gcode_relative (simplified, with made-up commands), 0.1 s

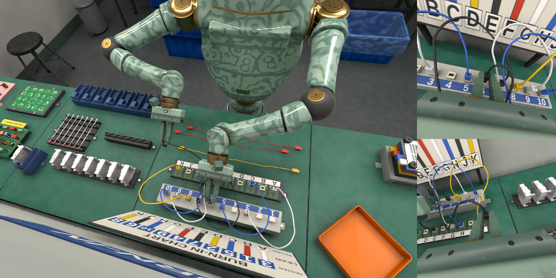R 488 -227 157, 81 1 -58, 1 -100 0, 13. L 638 -18 107, 81 0 -59, 0 -100 0, 13. Base. Camera 812 88 818, -47 -21 -86, -26 96 -9

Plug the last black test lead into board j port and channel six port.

T1 G91 G1 X0.0 Y0.0 Z0.0 A0.0 B0.0 C0.0 S0.0
T2 G91 G1 X-1.0 Y-0.2 Z-0.8 A0.0 B0.0 C0.0 S0.0
